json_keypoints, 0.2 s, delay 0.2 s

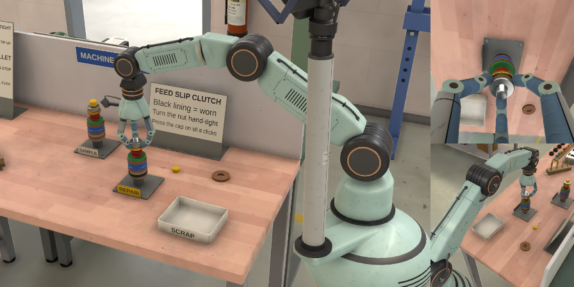R 516 398 159, 0 1 -100, 22 -98 -1, 34, tips 0 -26 146, 20 14 146, -22 11 146. Base. Camera -838 962 1000, 73 -46 -50, -52 -85 1
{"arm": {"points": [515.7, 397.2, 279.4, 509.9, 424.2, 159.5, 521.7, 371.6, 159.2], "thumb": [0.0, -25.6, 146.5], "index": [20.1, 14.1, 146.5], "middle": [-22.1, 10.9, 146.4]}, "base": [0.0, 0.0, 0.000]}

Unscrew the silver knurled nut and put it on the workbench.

{"arm": {"points": [515.8, 396.3, 280.2, 506.4, 414.3, 160.4, 525.2, 380.7, 160.0], "thumb": [0.0, -3.8, 136.9], "index": [-2.3, -5.4, 131.1], "middle": [4.8, -0.5, 131.4]}}
